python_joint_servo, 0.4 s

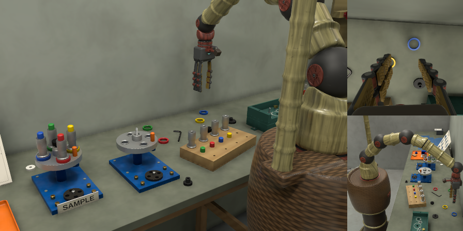R joints 5 45 19 58 0 58 -21, 783 -70 149, -1 1 -100, 26 -97 -1, 54. Torso joints 268. Base. Camera -548 717 618, 84 -40 -37, -43 -90 1
arm.servo_j([0.096, 0.788, 0.338, 1.004, 0.007, 1.013, -0.363])
arm.gripper.move(0.054)
torso.move(0.268)
base.move(0.000, 0.000, 0.000)

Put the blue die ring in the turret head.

arm.servo_j([0.123, 0.939, 0.321, 0.893, 0.001, 0.984, -0.321])
